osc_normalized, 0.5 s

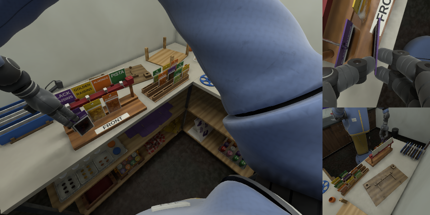R 576 227 192, 10 -18 -98, -80 -60 3, 0, tips 0 -11 176, 15 9 177, -15 8 178. Base. Camera 131 -25 636, 64 -22 -73, -32 -95 0

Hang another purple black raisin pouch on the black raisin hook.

[0.073, 0.127, -0.008, 0.001, -0.001, 0.015, 1.00, 0.000, 0.000, 0.000, 0.000, 0.000, 0.000, 0.000, 0.000, 0.000, 0.000, 0.000, 0.000]
